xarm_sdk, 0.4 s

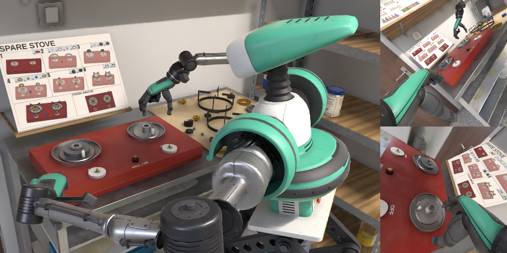R 549 -191 135, 3 -2 -100, 85 53 1, 76, tips 15 1 124, 24 92 126, 6 92 125, -10 40 66, -21 39 60. L 479 382 120, 23 -32 -92, -52 76 -39, 90, tips 15 6 125, 21 -99 126, 4 -99 125, -12 -100 122, -28 -99 104. Base. Camera -115 938 729, 38 -81 -44, -89 -44 5
right.set_servo_cartesian([549.1, -190.6, 135.4, 179.3, 1.7, 122.3])
right.set_gripper_position(673)
right.move_thumb(15.2, 1.2, 124.1)
right.move_index(23.8, 92.2, 125.6)
right.move_middle(6.3, 92.3, 125.5)
right.move_ring(-10.1, 39.9, 66.0)
right.move_little(-21.3, 39.3, 59.5)
left.set_servo_cartesian([478.6, 381.6, 120.1, -156.8, 0.3, -145.3])
left.set_gripper_position(796)
left.move_thumb(15.4, 5.8, 124.8)
left.move_index(21.0, -99.5, 125.7)
left.move_middle(4.1, -98.8, 125.2)
left.move_ring(-12.4, -99.9, 121.6)
left.move_little(-28.0, -99.3, 104.4)
base.move(0.0, 0.0, 0.0)

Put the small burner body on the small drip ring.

right.set_servo_cartesian([506.2, -286.3, 127.5, 179.8, 1.6, 122.4])
right.set_gripper_position(671)
right.move_thumb(15.4, 1.7, 124.1)
right.move_index(23.8, 92.7, 125.1)
right.move_middle(6.2, 92.6, 125.5)
right.move_little(-21.0, 39.4, 59.6)
left.set_servo_cartesian([478.5, 381.7, 120.6, -156.9, 0.4, -145.3])
left.move_thumb(15.4, 5.9, 124.9)
left.move_index(21.0, -99.6, 125.6)
left.move_middle(4.1, -99.0, 125.2)
left.move_ring(-12.4, -99.7, 121.6)
left.move_little(-28.1, -99.9, 104.7)
